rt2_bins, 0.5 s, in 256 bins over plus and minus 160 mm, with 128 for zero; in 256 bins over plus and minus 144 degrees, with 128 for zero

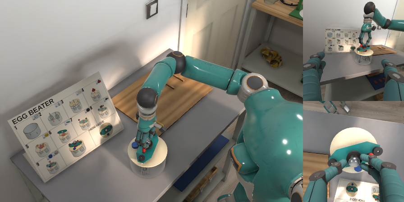R 487 -147 166, 0 0 -100, 64 76 0, 30, tips 0 -24 145, 12 23 147, -12 23 147. L 453 196 199, 36 -93 -7, -93 -37 0, 126, tips 0 75 145, 12 -74 147, -12 -74 147. Base. Camera 574 609 1170, -9 -69 -72, -99 14 0

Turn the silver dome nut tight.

0 128 127 128 128 128 128 246 128 134 128 128 123 127 128 123 128 128 128 128 128 128 128 0 128 128 128 128 128 128 128 128 128 128 128 128
